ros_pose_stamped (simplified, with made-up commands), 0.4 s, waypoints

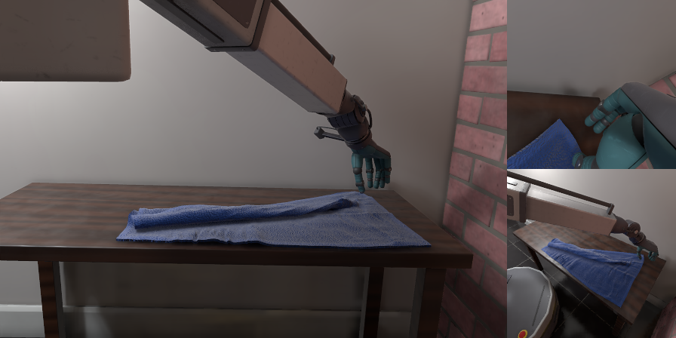R 867 143 34, 7 -9 -99, 99 10 6, 37, tips 15 21 122, 21 74 124, 4 73 123, -13 73 120, -28 74 108. Camera -34 -447 310, 64 74 -23, 76 -65 3
pose: {position: {x: 0.8668, y: 0.1428, z: 0.0342}, orientation: {x: 0.672, y: 0.739, z: -0.010, w: 0.058}}
gripper: {position: 0.0371}
thumb: {thumb_x: 0.0147, thumb_y: 0.0212, thumb_z: 0.1221}
index: {index_x: 0.0207, index_y: 0.0737, index_z: 0.1236}
middle: {middle_x: 0.0038, middle_y: 0.0729, middle_z: 0.1228}
ring: {ring_x: -0.0126, ring_y: 0.0731, ring_z: 0.1196}
little: {little_x: -0.0275, little_y: 0.0737, little_z: 0.1077}

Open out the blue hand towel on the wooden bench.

pose: {position: {x: 0.8123, y: 0.1589, z: 0.0886}, orientation: {x: 0.567, y: 0.822, z: -0.004, w: 0.060}}
gripper: {position: 0.0366}
thumb: {thumb_x: 0.0148, thumb_y: 0.0222, thumb_z: 0.1219}
index: {index_x: 0.0203, index_y: 0.0740, index_z: 0.1234}
middle: {middle_x: 0.0038, middle_y: 0.0735, middle_z: 0.1228}
ring: {ring_x: -0.0126, ring_y: 0.0737, ring_z: 0.1196}
little: {little_x: -0.0275, little_y: 0.0753, little_z: 0.1078}
